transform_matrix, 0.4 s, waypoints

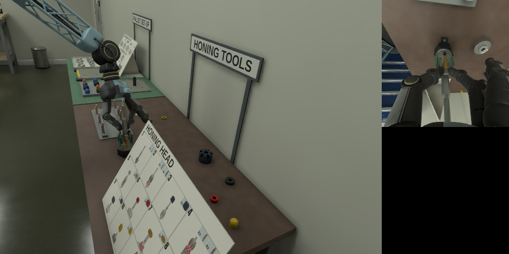R 635 -189 122, -18 -39 -91, 83 -56 8, 6, tips 0 -14 175, 30 99 175, 0 15 178, -30 99 175. Camera 15 -759 580, 80 36 -48, 45 -89 9
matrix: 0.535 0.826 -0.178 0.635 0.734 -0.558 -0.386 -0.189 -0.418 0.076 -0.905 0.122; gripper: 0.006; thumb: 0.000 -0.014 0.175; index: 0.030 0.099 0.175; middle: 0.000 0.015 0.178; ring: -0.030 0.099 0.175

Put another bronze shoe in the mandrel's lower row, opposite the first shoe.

matrix: 0.535 0.826 -0.177 0.636 0.734 -0.559 -0.386 -0.189 -0.418 0.076 -0.905 0.120; gripper: 0.000; thumb: 0.000 -0.010 0.173; middle: 0.000 0.006 0.174
